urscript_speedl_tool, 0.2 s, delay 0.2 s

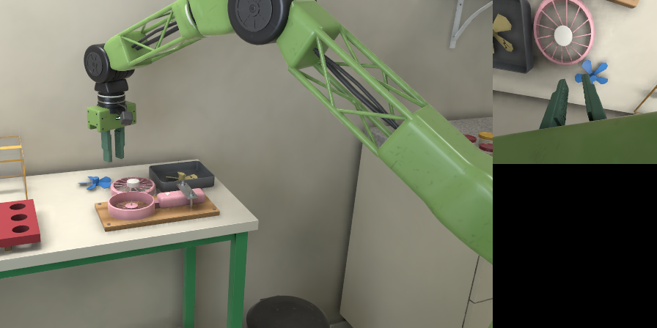R -300 485 1263, 1 100 0, -62 0 -78, 25. Camera 1369, 2 35 94, 100 -5 0

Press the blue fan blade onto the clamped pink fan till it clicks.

speedl(in_tool([-0.022, 0.026, 0.056, 0.00, 0.00, 0.00]), a=5)
rq_move(193)
